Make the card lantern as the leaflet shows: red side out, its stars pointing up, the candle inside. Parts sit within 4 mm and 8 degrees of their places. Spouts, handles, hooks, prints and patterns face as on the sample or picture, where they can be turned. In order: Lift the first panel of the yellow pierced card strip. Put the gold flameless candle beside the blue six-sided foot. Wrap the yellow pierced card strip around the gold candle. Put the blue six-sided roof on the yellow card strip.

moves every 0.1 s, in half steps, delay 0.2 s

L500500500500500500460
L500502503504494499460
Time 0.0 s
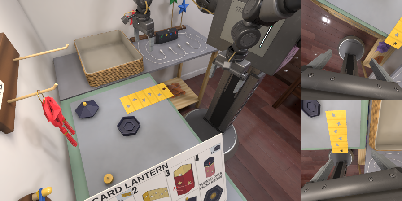C550 R491610435500600500440500580110e504508488 L575620372500600500440500580110e591515323

L499506508512486496460
L496512518523470490460
L491520527533456484460
L489524531541444478468
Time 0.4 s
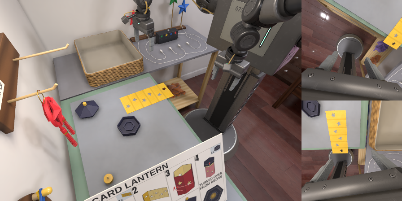C550 R491610435500600500440500580110e504508488 L575621373501600504436498577078e591516321

L488524537545438473500
L488522537544438469500e518592428
L488520537542438465500e518594441
L487520535539440459500e518598445
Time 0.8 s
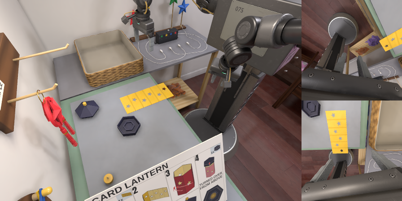C550 R491610435500600500440500580110e504508488 L573626380510593536409493541032e592532306

L487520535540442457500e521604451
L486518534537444453500
L486518534538444451500
L484516532537446446500
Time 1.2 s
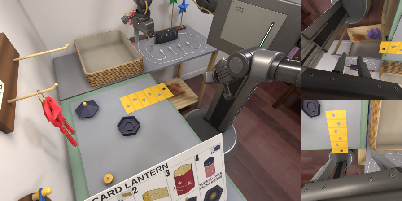C550 R491610435500600500440500580110e504508488 L570629387513577562401512505032e596552295

L485516529536450445500
L485516529536454442500
L485516529538456441500
L482514529536458439500e533600500
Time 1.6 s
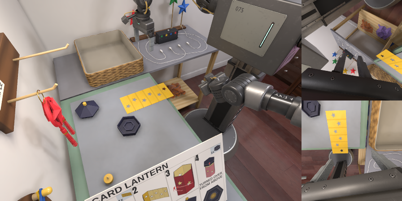C550 R491610435500600500440500580110e504508488 L567634394509551586421556476032e601574289

L482516526537460436500e535598506
L482516526538462435500e537598512
L481516525538466435500e542602518
L481516525538468435500e543596523
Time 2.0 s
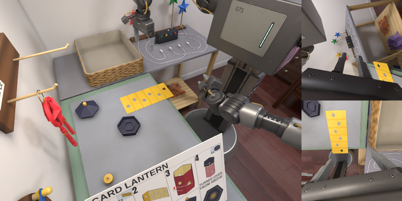C550 R491610435500600500440500580110e504508488 L563637400499524597462589477032e608595289

L481516522540470434500
L481516522542472433500
L480516520543476434500
L479518521544478433500
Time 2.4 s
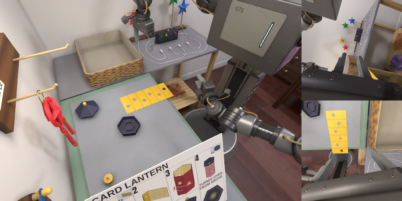C550 R491610435500600500440500580110e504508488 L559640405482501598511599501032e616615294

L480518520547478433500
L479518519548480435500
L479520519548482435500
L479520519550482437500e546566563
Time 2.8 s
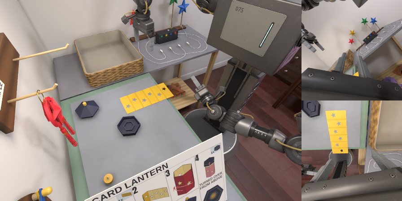C550 R491610435500600500440500580110e504508488 L555644409463483591552578536032e626633303

L481522517552482440500e548560566
L481522517555484440500
L481522517558486440500
L479524516559486442500
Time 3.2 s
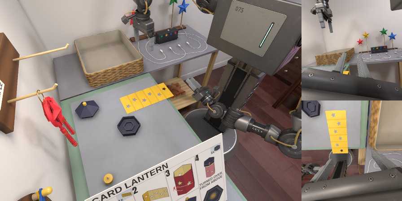C550 R491610435500600500440500580110e504508488 L550648413443473577571530563032e637647316

L479526516560484444500
L479526516561484445500
L482526516564482448500e543534595
L482526516563482451500e540528598
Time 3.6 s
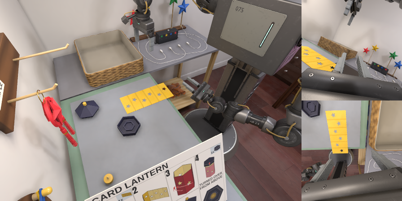C550 R491610435500600500440500580110e504508488 L546653416424472558564472571032e647658333

L482528516565482453500e538522605
L483530513567480456500e536514609
L484530515568478457500
L484530515566476462500
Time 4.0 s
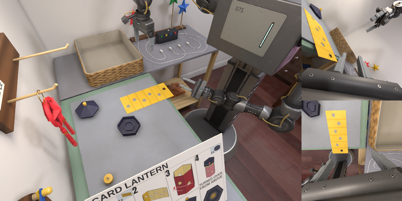C550 R491610435500600500440500580110e504508488 L543658419410478539541428556032e655664354

L485530517565476463500
L488526514554480471500
L492516509538486481500
L497510502521490489500
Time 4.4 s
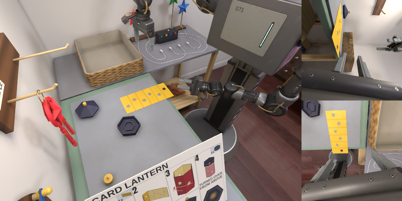C550 R491610435500600500440500580110e504508488 L539665422401495514507401513032e661664378

hold
hold
hold
Le489506483
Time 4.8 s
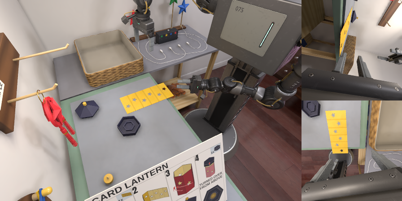C550 R491610435500600500440500580110e504508488 L538667423400500508500400500032e663663387

L498500501e476508466
Le469510456
Le467508457
L499504498e470506465
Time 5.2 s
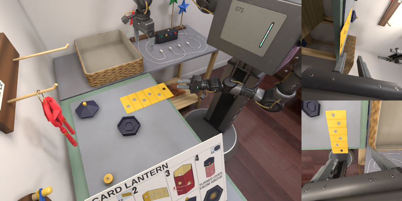C550 R491610435500600500440500580110e504508488 L538667423400500508500400500032e660664384

L494510499e479502483
L490522500
L484536502
L476542501
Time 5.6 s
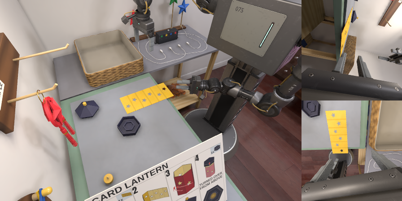C550 R491610435500600500440500580110e504508488 L537669423400500508500400500032e654665377

L470542503
L464532502
L461520502
L460508503
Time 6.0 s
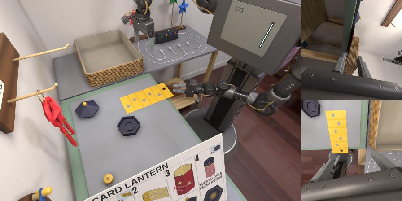C550 R491610435500600500440500580110e504508488 L532677424400500508500400500032e650665379

L460502503
L462500504e462496504
L472500504e468496497
L486500501e478496494
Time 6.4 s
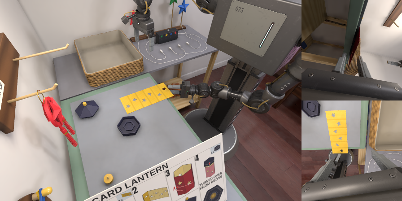C550 R491610435500600500440500580110e504508488 L524679424400500508500400500032e643664382

L494500499
hold
hold
L500498500500500500468
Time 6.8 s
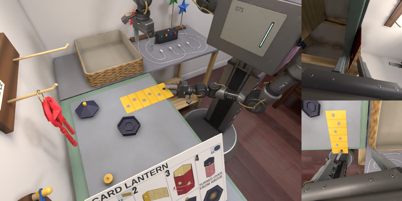C550 R491610435500600500440500580110e504508488 L521679424400500508500400500032e638663382

hold
hold
hold
hold
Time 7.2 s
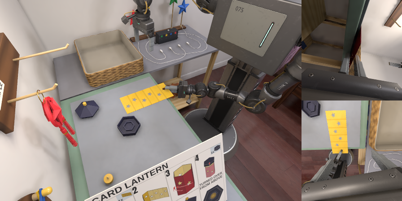C550 R491610435500600500440500580110e504508488 L521679424400500508500400500007e638663382

hold
L500492500
L500480500
L502460499499502498500
L502446496496506498500
